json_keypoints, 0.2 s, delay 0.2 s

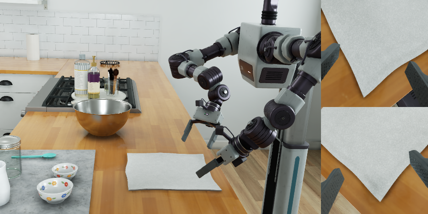R 369 223 980, 46 53 -71, 76 -65 0, 104. L 373 463 980, 51 -47 -72, -68 -73 0, 104. Camera 681 1612 1510, -11 -96 -27, -99 10 5
{"right": {"points": [314.3, 159.9, 1066.0, 322.5, 263.8, 980.2, 415.9, 182.9, 980.2]}, "left": {"points": [312.6, 520.1, 1066.2, 331.2, 418.1, 979.7, 415.7, 508.8, 979.8]}}

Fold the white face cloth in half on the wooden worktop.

{"right": {"points": [313.5, 160.8, 1045.1, 337.5, 251.1, 959.3, 399.5, 197.3, 959.3]}, "left": {"points": [311.2, 519.7, 1045.5, 343.4, 432.2, 959.0, 400.6, 493.6, 959.0]}}
